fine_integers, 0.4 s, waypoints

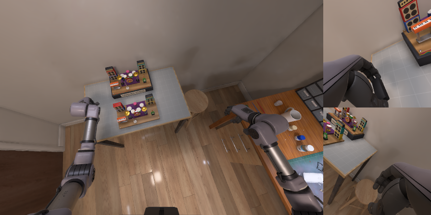R 420 -392 1030, 0 0 -100, 93 37 0, 30, tips 15 24 124, 22 69 125, 5 69 125, -11 40 66, -27 38 59. L 528 474 915, 0 -1 -100, -82 -57 1, 47, tips 15 -15 124, 23 -77 126, 5 -77 125, -12 -42 56, -28 -40 51. Base. Head 0 69. Camera 216 0 1707, 36 0 -93, 0 -100 0
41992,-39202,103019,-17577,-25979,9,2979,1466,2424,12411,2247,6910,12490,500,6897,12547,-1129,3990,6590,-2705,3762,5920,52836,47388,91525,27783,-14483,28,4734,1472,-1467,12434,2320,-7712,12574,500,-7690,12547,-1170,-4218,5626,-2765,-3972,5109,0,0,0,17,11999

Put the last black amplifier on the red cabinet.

42000,-39171,103017,-17574,-25977,-10,2965,1454,2408,12407,2237,6902,12489,500,6840,12554,-1131,3990,6600,-2729,3733,5881,53460,40106,94439,30759,-6241,-60,3292,1570,-2848,12240,2230,-7092,12507,500,-6964,12395,-1160,-4223,5619,-2742,-3980,5103,7,10,0,24,11996
